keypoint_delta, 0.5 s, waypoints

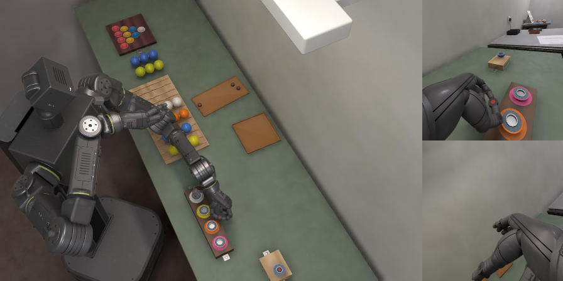R -221 1144 844, 35 28 89, 93 4 -38, 81, tips 13 -10 103, 18 89 104, 3 90 105, -11 90 102, -24 88 86. L -23 1663 684, -15 84 -52, -96 -1 27, 7, tips 15 -25 90, 15 -51 92, 5 -37 56, -8 -35 50, -18 -34 45. Base. Camera 1729, -3 85 52, 100 3 0

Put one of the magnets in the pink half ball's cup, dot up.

R500500499499500500499500500 L497521419508501498495501502t500497499i501504498m500500501r500500500l500500500 B500500500
